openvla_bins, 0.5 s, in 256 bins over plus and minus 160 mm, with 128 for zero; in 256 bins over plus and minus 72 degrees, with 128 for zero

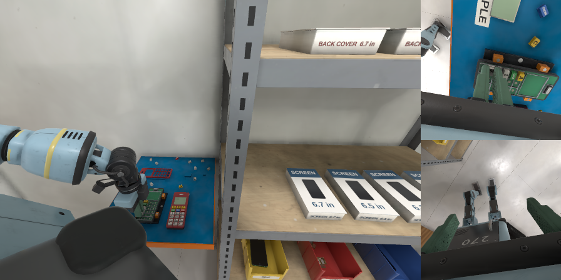R 224 181 67, 0 86 52, 78 32 -54, 110. L -238 239 567, 0 85 53, 4 -53 85, 7. Base. Head 39 32. Camera 547, 0 -85 -52

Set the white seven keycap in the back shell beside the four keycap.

128 128 128 128 128 128 255 128 123 125 128 128 128 54 128 128 128 128 128
